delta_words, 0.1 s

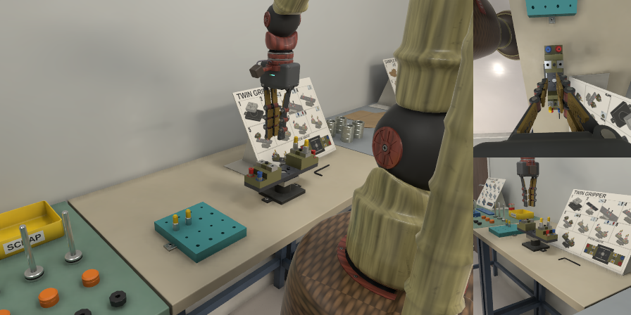R 109 296 910, 1 100 1, -68 -1 73, 19. Camera 504, 0 38 93, 100 -1 0

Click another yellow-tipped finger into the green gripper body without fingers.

R left 44 down 15 near 36 tipaway 0
